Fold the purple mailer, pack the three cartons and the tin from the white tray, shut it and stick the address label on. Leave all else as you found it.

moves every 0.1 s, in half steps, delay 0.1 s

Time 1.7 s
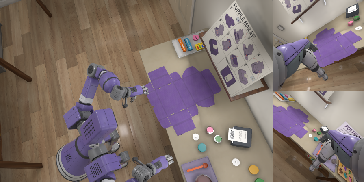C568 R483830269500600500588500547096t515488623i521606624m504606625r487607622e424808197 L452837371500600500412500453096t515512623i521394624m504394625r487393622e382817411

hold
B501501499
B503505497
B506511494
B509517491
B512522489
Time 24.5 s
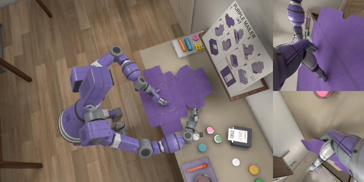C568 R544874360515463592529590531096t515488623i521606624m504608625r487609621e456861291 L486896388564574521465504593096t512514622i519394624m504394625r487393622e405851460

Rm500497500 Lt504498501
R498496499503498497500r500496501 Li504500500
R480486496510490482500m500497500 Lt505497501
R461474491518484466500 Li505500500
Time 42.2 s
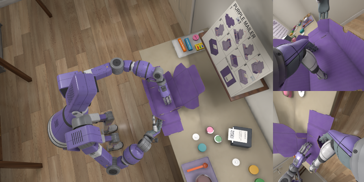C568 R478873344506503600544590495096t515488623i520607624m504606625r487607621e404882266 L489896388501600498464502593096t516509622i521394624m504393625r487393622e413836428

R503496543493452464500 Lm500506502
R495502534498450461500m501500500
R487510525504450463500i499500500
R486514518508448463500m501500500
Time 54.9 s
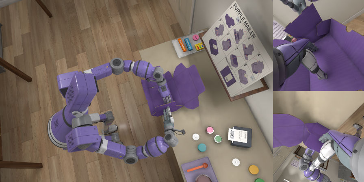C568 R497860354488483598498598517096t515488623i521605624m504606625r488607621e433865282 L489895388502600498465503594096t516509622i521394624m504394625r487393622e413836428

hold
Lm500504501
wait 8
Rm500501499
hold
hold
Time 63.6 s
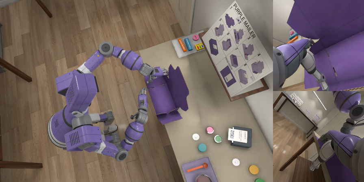C568 R453893389515585551490450586096t515488623i521605624m504606625r489606622e410887288 L477882418482598492411480458096t515536606i521368605m504369608r487370604e399811449

R506500502 L491516497507500485500i500504503e491496508
L496520499509500484500e491502508
R500500500500502500500r497502500 L498520499508500484500e496510505
L498514499
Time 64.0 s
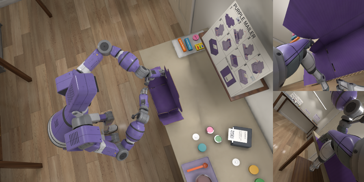C568 R454893389515585551490450586096t515488623i521605624m504606625r488606622e410887288 L475886418492600497410492457096t515536606i521370607m504369608r487370604e397812451

Rr498502500 Li500503502
Lt501499502
Rr498503499
Rr500501499 L500504500503500499500
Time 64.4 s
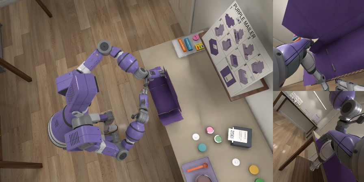C568 R454893389515585551491450586096t515488623i521605624m504606625r487606622e410887288 L475886418495600497410494457096t515537606i521370607m504369608r487370604e397812451

Ri501501500r500500499
Rm501500500r500482500
Ri502500501r501445485
Ri502500501m502500500r502438460
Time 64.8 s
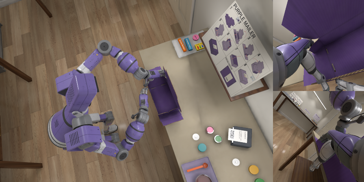C568 R454893389516585551491450586096t515488623i522606624m505606625r488593622e410887288 L475886418495600498410495457096t515536606i521371607m504369608r487370604e397812451

Rr502460446 L500506500
Li501502502
Rr500501486 Li501502501
Rr500500496
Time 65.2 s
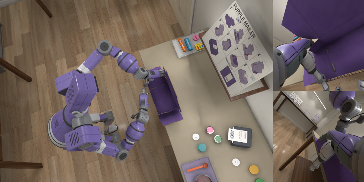C568 R454893389516585551491450586096t515488623i523606624m506606625r490540568e410887288 L475886418495600498410495457096t515536606i521370607m504369608r487370604e397812451

R498502499t500503501i500493501m500497500 Li501502501
R483504488500498500500t500508501i500487501m500492500 L504506501
R471506472500496500500t500512501i500485501m500488500 L508506503
R485498449500494500500t500512500i500487500m500488500 Li500501501
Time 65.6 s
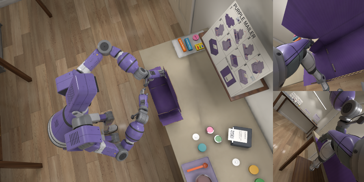C568 R452893387515585551490450586089t515494624i523595625m506600625r490540566e408888285 L475886418495600497410494457096t515536606i522371607m504369608r487370604e397812450

R504488430502494501500t500511500i500487500m500488500
R522480419503494503500t500512500i500488500m500488500 L502506501501500498500
R533474412503494503500t500514500i500488500m500488500
R538470409501494503500t500512500i500488500m500488500e507474447 Lt501499500i500500501
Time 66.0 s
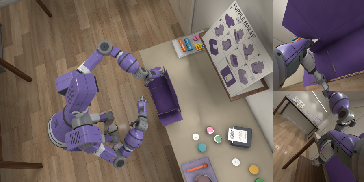C568 R453890371512584553487449585057t515509624i523579625m506584625r490540566e408883271 L476886418495600497410494457096t515536606i521371607m504369608r487370604e397812451

R538472409501494503500t500510500i500495500m500488500
R540472410501494503500t500510500i500495500m500493500
R540472410501494503500t500503500m500495500
R538472411503494503500t500503500m500496500 Li500502500
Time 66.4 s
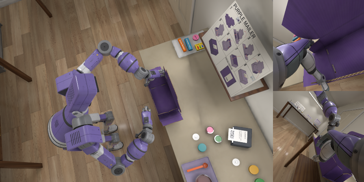C568 R461884351509583555484447583033t515523624i523570625m506572625r490540566e409877261 L476886418495600497410494458096t515537605i521370607m504369608r487370604e397812451

R538476409503494503500m500498500
R543486407501494504500t500509498i500495499m500496498r500501498
R542498411500494506500t500502500i500499500m500499500r500501500 Lt501498502
R542506411500494506500i500501500r500500501 Li499501501
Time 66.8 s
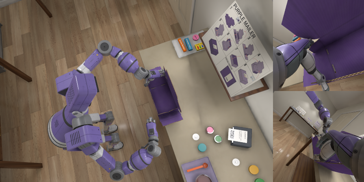C568 R469879331504582557482445581024t515528624i523566625m506567624r490540565e411871256 L476886418495600497410494458096t515537605i521371607m504369608r487370604e397812451

R546508412500494506500m500501501
R557508422501498504500 Lt501497502
R569508443502502501500
R581504485501510498500
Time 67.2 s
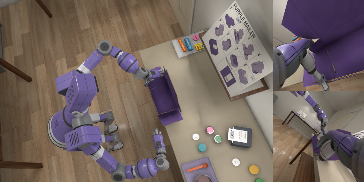C568 R479880313500581558481443580027t515526624i523568625m506568625r490540566e418866257 L476886418495600497410494458096t515537605i521370607m504369608r487370604e397812451

R589498523500516494500 Lt501497503i500501501
R594496541499518491500
R589496542499518491500
R554498526500512494500 Lt501497503
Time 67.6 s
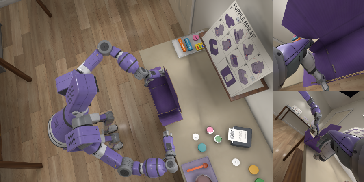C568 R498880316509580559487442581027t515526624i523568625m506568625r490540566e430861267 L476886418495600497410494458096t515537606i521370607m504369608r487370604e397812451

R519500513
hold
Li501502501
hold
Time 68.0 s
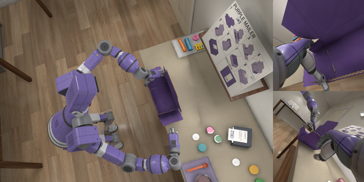C568 R503880318513580559489442581027t515526624i523568625m506568625r490540566e431861269 L476886418495600497410494458096t515536606i521370607m504369608r487370604e397812451

R502500501
Lt500499500i502499500m501504505r497504505
Lt500499500i503502503
Lt500500501i503504504m500504505r498504505
Lt500499501i503504505m500504505r500503504
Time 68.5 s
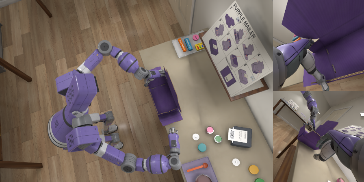C568 R503879318513580559489442581027t515526624i523568625m506568625r490540566e431861269 L476886418495600497410494457096t515537605i523370608m504372613r485373609e397812451

Li501504504m500504505r500501503
Li499501502m500504505r500499501
hold
hold
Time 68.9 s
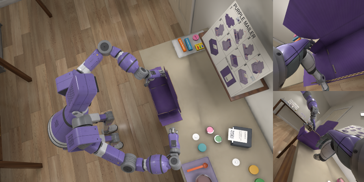C568 R503879318513580559489442581027t515526624i523568625m506568625r490540566e431861269 L476886418496600497410495457096t514537605i524371610m504376618r485373612e397812451

L500506500
hold
hold
Li501494494m500487493r499492495
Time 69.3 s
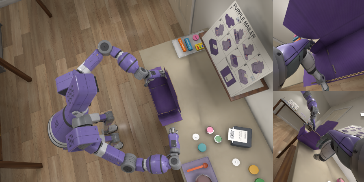C568 R503879318513580559489442581027t515526624i523568625m506568625r490540566e431861269 L476886418496600497410495457096t514537605i523370610m504377619r485373612e397812451

hold
Li502494494m501487493r499493496
Li501497497m500492495r500495497
Li501500501r500497497
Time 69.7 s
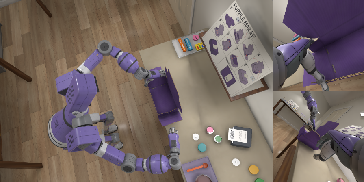C568 R503879318513580559489442581027t515526624i523568625m506568625r490540566e431861269 L476886418495600497410495457096t514537605i525363602m505361611r484363606e397812451

Li499504505m500496498
hold
hold
hold
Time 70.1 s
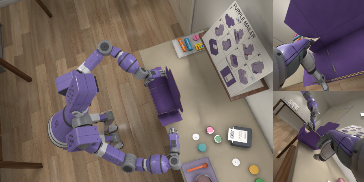C568 R503879318513580559489442581027t515526624i523568625m506568625r490540566e431861269 L476886418496600497410495458096t514537605i524364605m504357609r484362604e397812451

R486496523502504501500 L498506499i500503502
R472490546504508501500e467532485 L496506499i500502501
R471484556510500501500e480524498
R479480556514490502500 Li499504502
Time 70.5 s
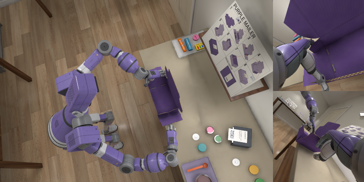C568 R499877326514578561491440579027t515525624i523568625m506568625r490540566e427865268 L475886418496600497410495458096t514537605i524365605m504357609r484362604e397812451

R485482558516488503500 Li499506504
R484484560516490503500 Li499507505
R483490560516492503500
R483496560516492503500
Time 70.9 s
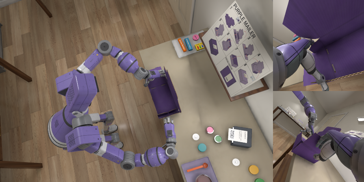C568 R495873339507571570486431571027t515525624i523568625m506568625r490540566e429868275 L476886418496600497410495458096t514537605i523369608m504357609r484362604e397812451

R484504556514496502500m500501500
R485510552512498502500
R490518543508498503500
R495522534500496500500i500502501
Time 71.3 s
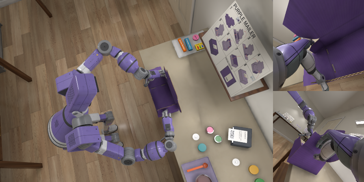C568 R492875350504564577486424564027t515525624i523567625m506569625r490540566e428872281 L476886418496600497410495458096t514537605i523370608m504357609r484362604e397812451

R497526528480494496500i501502501
R498526525461490491500
R498522520448492485500
R496518518441496481500
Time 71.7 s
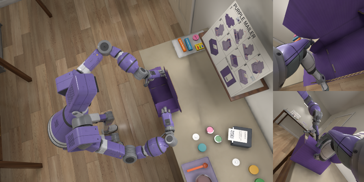C568 R492880355504580560478443579028t515525624i524569626m506569625r490540566e432868283 L476886418496600497410495457096t514537605i523370608m504357609r484362604e397812451

R495518515442500472500
R494520511446504465500
R493526508452504459500
R493530508454504455500
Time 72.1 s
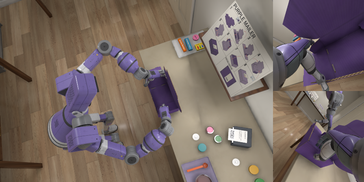C568 R491884357526594523471486595029t515525624i524570626m506569625r490540566e434863280 L475886418496600497410495457096t514537605i523370608m504357609r484362604e397812451

R494532506456502454500i499497499
R494528504462500456500
R497518501476498471500i499497499
hold
